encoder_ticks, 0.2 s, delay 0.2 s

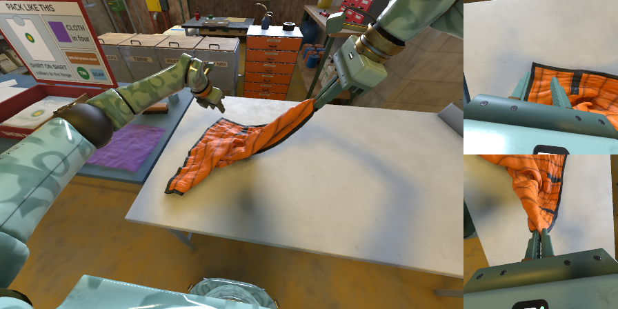R joints 116 42 -84 95 -108 101 -68, 562 -157 257, 17 29 -94, 98 -1 18, 4. L joints 90 24 -73 62 -132 76 -11, 733 147 98, 46 -24 -86, -45 -89 1, 40. Torso joints 238. Base. Head 8 50. Camera 187 11 467, 64 9 -77, 14 -99 0
3370,2525,1087,3124,820,3198,1279,4,3071,2320,1216,2758,548,2911,1926,40,238,0,0,2048,2139,2618

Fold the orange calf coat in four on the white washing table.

3370,2526,1088,3125,820,3196,1279,0,3054,2294,1218,2728,526,2874,1959,40,238,0,0,2048,2139,2618
